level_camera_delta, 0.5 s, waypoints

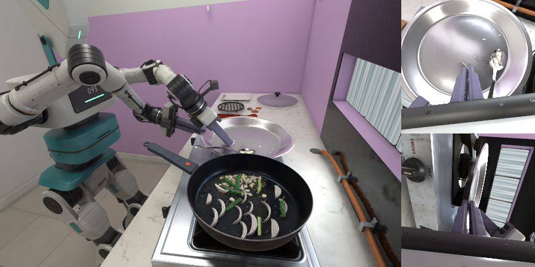R -12 345 700, 92 27 -28, 26 -96 -8, 6. L 75 354 626, 56 81 17, 36 -5 -93, 5. Camera 487, -3 45 89, 100 6 0

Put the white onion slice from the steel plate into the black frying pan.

R500499500500500499495 L499462492500502500502
